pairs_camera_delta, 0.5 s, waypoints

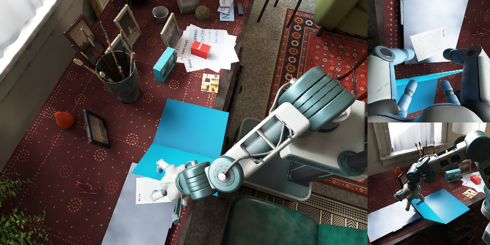R -51 207 725, -35 29 89, -54 -84 6, 84, tips 0 -52 158, 51 0 158, 0 52 158, -51 0 158. Camera 913, -1 -37 -93

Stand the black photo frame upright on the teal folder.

position x=-12 y=+71 z=+60 rotation rx=-17.5 ry=-4.3 rz=+8.0 grip=+1 thumb thumb_x=+0 thumb_y=+0 thumb_z=+0 index index_x=+0 index_y=+0 index_z=+0 middle middle_x=+0 middle_y=+0 middle_z=+0 ring ring_x=+0 ring_y=+0 ring_z=+0
